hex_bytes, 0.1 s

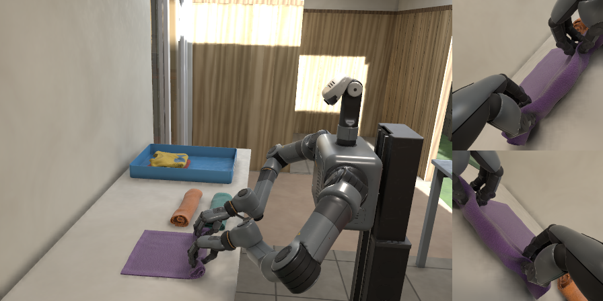R -65 773 1340, -36 93 2, -91 -35 -22, 0, tips 19 45 120, 25 62 125, 6 61 125, -13 55 121. L -68 773 1169, -36 93 1, 88 34 -32, 5, tips 19 -41 121, 25 -62 125, 6 -62 125, -13 -56 121. Base. Camera 1605, 1 30 95, 100 -3 0

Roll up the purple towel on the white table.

8137CF7C289882680BFFF80080080080080080080080080080080080080C82D7C3769824801FFF800800800800800800800800800800800800800800800
